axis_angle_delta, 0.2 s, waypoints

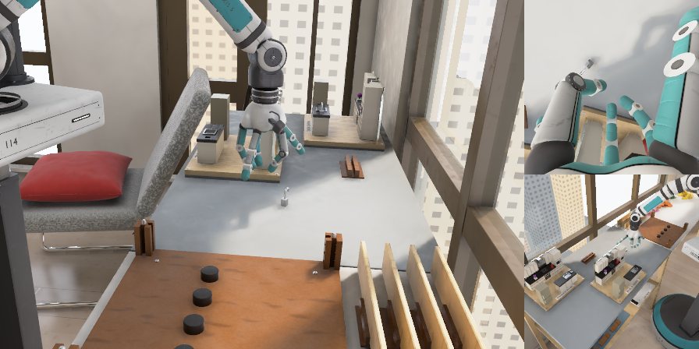R 480 363 87, -1 -1 -100, -97 25 0, 30, tips 0 -26 146, 112 -37 130, 12 17 146, -12 17 146, -111 -36 131. Base. Camera 885 -704 518, -33 87 -37, 93 37 4

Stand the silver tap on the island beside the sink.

position: 3.2 0.2 -1.0; rotation: 0.02 -0.02 1.00 14.0; gripper: 3.1; thumb: 0.0 0.1 0.1; index: 0.1 0.0 -0.1; middle: 0.2 0.2 0.1; ring: -0.1 0.2 0.1; little: -0.1 -0.1 -0.2
base: 0.0 0.1 0.0
